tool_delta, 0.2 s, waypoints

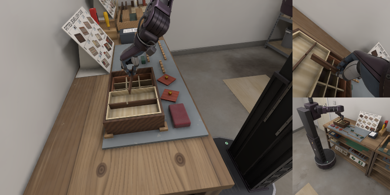R -79 315 486, -1 100 7, -99 -2 16, 2, tips 12 32 105, 20 45 106, 6 47 106, -8 34 52, -18 33 47. Base. Camera 1319, -5 68 73, 100 7 0

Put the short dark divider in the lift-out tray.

R559503498498500483498t501505499i499497499m500497499r500500501l500500500 B500500500
